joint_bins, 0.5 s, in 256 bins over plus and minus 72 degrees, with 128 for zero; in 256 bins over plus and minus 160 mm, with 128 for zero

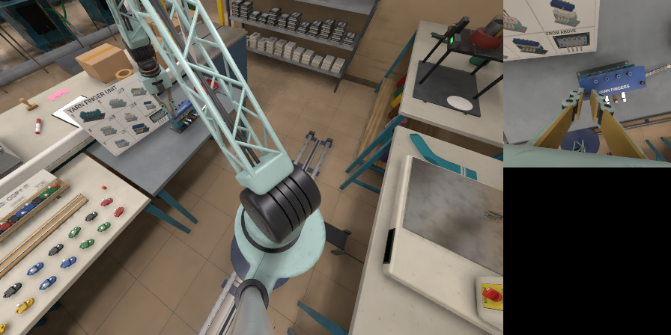R joints 20 49 95 0 35 1, 813 -284 962, 0 0 -100, -36 -93 0, 18. Torso joints 240. Base. Camera 14 152 1653, 26 -44 -86, -86 -51 0

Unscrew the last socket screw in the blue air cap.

128 128 128 128 128 100 0 128 128 128 128
